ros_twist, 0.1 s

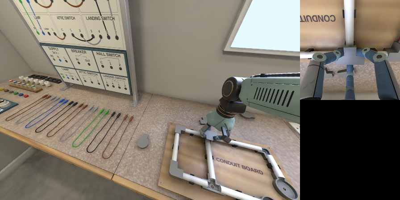R 379 -8 59, 0 -1 -100, 62 78 -1, 34, tips 0 -23 147, 21 11 146, -24 14 147. Base. Camera 87 224 483, 75 12 -65, 16 -99 0

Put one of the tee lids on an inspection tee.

twist: {linear: {x: -0.002, y: 0.000, z: -0.020}, angular: {x: 0.00, y: 0.04, z: -0.05}}
gripper: {position: 0.019}
thumb: {thumb_x: 0.000, thumb_y: 0.000, thumb_z: 0.000}
index: {index_x: 0.000, index_y: 0.000, index_z: 0.000}
middle: {middle_x: 0.000, middle_y: 0.000, middle_z: 0.000}
cmd_vel: {linear: {x: 0.000, y: 0.000}, angular: {z: 0.00}}
